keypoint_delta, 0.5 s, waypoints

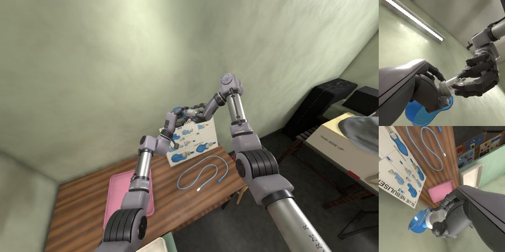R 19 403 511, -89 27 37, -4 76 -64, 27, tips 17 24 124, 22 67 125, 5 66 125, -12 43 56, -28 40 51. L -15 415 524, 72 5 70, 19 95 -26, 19, tips 16 -24 124, 23 -74 127, 5 -42 70, -12 -43 56, -28 -41 51. Base. Head -13 44. Camera 866, 0 70 72, 100 0 0

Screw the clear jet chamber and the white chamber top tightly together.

R500502500499514489500488510t505536487i498483494m500484492r500499500l500500500 L501500498514571482484424519t500536499i503469498m500440554r500503510l500502508 B500499500 E505502
